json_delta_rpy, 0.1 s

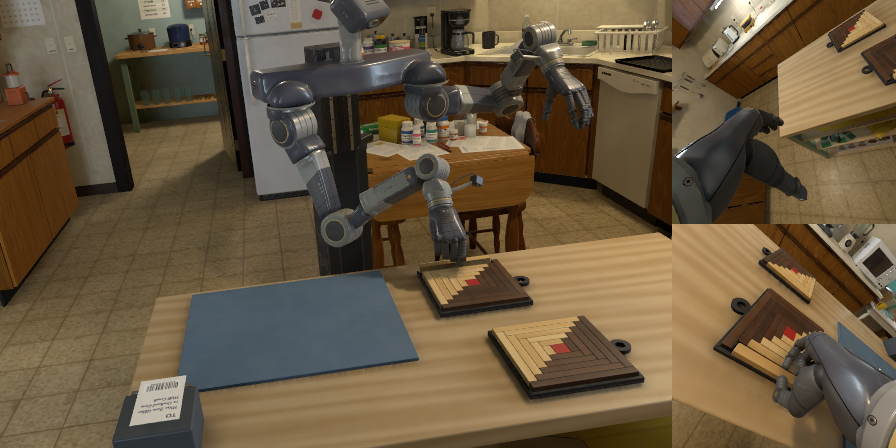R 511 12 27, 1 4 -100, 95 -32 0, 4, tips 18 33 106, 19 59 108, 7 44 66, -10 41 59, -22 41 54. L 393 432 284, 0 0 -100, -100 0 0, 96, tips 15 12 123, 21 -106 124, 4 -106 125, -13 -107 122, -28 -104 102. Base. Camera 1614 -761 696, -85 36 -38, 42 90 -8

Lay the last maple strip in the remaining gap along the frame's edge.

{"right": {"position": {"x": 2.4, "y": 0.2, "z": -0.1}, "grip": 0.00}}
